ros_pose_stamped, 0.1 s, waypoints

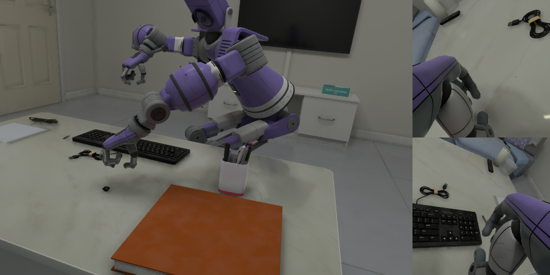R 510 -60 663, 0 0 -100, 98 21 0, 12, tips 17 28 106, 17 67 108, 6 43 74, -10 40 66. L 649 372 497, -1 1 -100, -90 45 1, 12, tips 17 -28 106, 17 -66 107, 6 -43 74, -10 -40 66. Camera 801 1211 890, -43 -85 -32, -90 43 8
right_pose: {position: {x: 0.5103, y: -0.0597, z: 0.6627}, orientation: {x: 0.630, y: 0.776, z: 0.001, w: 0.000}}
right_gripper: {position: 0.0118}
right_thumb: {thumb_x: 0.0173, thumb_y: 0.0281, thumb_z: 0.1060}
right_index: {index_x: 0.0173, index_y: 0.0666, index_z: 0.1076}
right_middle: {middle_x: 0.0065, middle_y: 0.0431, middle_z: 0.0744}
right_ring: {ring_x: -0.0098, ring_y: 0.0402, ring_z: 0.0659}
left_pose: {position: {x: 0.6485, y: 0.3722, z: 0.4965}, orientation: {x: 0.527, y: -0.850, z: -0.007, w: 0.000}}
left_gripper: {position: 0.0124}
left_thumb: {thumb_x: 0.0172, thumb_y: -0.0276, thumb_z: 0.1061}
left_index: {index_x: 0.0173, index_y: -0.0665, index_z: 0.1075}
left_middle: {middle_x: 0.0064, middle_y: -0.0434, middle_z: 0.0741}
left_ring: {ring_x: -0.0098, ring_y: -0.0403, ring_z: 0.0660}

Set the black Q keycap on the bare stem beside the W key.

right_pose: {position: {x: 0.5104, y: -0.0598, z: 0.6615}, orientation: {x: 0.629, y: 0.778, z: 0.000, w: -0.001}}
right_gripper: {position: 0.0122}
right_thumb: {thumb_x: 0.0173, thumb_y: 0.0282, thumb_z: 0.1064}
right_index: {index_x: 0.0178, index_y: 0.0661, index_z: 0.1077}
right_middle: {middle_x: 0.0065, middle_y: 0.0432, middle_z: 0.0742}
right_ring: {ring_x: -0.0098, ring_y: 0.0400, ring_z: 0.0653}
left_pose: {position: {x: 0.6898, y: 0.4036, z: 0.4925}, orientation: {x: 0.420, y: -0.908, z: -0.002, w: 0.003}}
left_gripper: {position: 0.0134}
left_index: {index_x: 0.0171, index_y: -0.0670, index_z: 0.1076}
left_middle: {middle_x: 0.0064, middle_y: -0.0434, middle_z: 0.0743}
left_ring: {ring_x: -0.0098, ring_y: -0.0403, ring_z: 0.0651}
